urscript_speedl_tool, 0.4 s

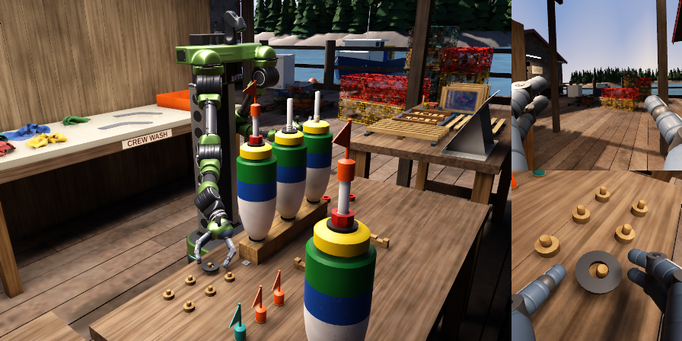R -148 695 1083, -18 53 -83, -98 -17 10, 68, tips 0 -43 146, 12 42 146, -12 42 146. L 262 495 2338, 22 -38 90, 98 12 -18, 108, tips 0 63 145, 12 -62 147, -12 -62 146. Base. Camera 726, 0 34 94, 100 1 0

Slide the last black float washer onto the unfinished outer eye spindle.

speedl(in_tool([-0.003, 0.000, 0.013, -0.02, 0.00, 0.01]), a=5) # right
rq_move(175) # right
set_thumb([0.000, 0.030, 0.000]) # right
set_index([0.000, -0.026, 0.000]) # right
set_middle([0.000, -0.026, 0.000]) # right
speedl(in_tool([0.000, 0.000, 0.000, 0.00, 0.00, 0.00]), a=5) # left
rq_move(36) # left
set_thumb([0.000, 0.000, 0.000]) # left
set_index([0.000, 0.000, 0.000]) # left
set_middle([0.000, 0.000, 0.000]) # left
set_base([0.000, 0.000, 0.000])
